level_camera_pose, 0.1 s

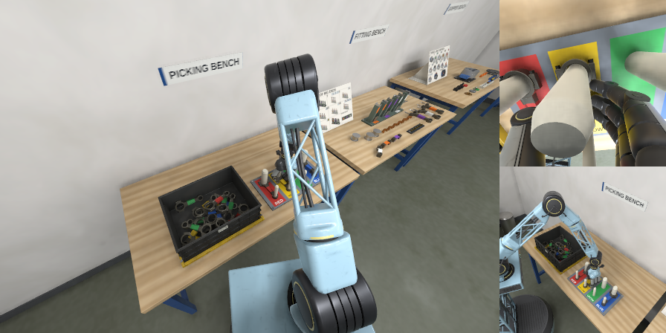R 195 853 684, 1 100 -6, 95 1 31, 29, tips 0 -28 175, 30 21 177, 0 24 178, -30 28 178. Base. Camera 1669, 0 73 68, 100 0 0
R549713421501600494595501531029t500500500i500500500m500500500r500500500 B500500500

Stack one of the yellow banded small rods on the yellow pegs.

R549711421501600494595501531029i500506503
